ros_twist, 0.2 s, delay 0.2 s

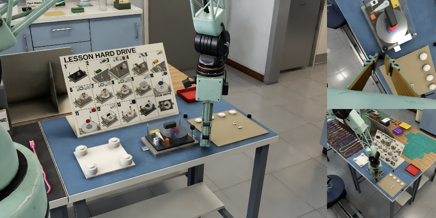R 809 57 28, 0 0 -100, 84 54 0, 26. Base. Camera -110 -517 665, 69 57 -44, 64 -77 0

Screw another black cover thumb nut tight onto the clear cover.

twist: {linear: {x: 0.000, y: -0.001, z: -0.003}, angular: {x: 0.00, y: 0.00, z: 0.00}}
gripper: {position: 0.026}
cmd_vel: {linear: {x: 0.000, y: 0.000}, angular: {z: 0.00}}
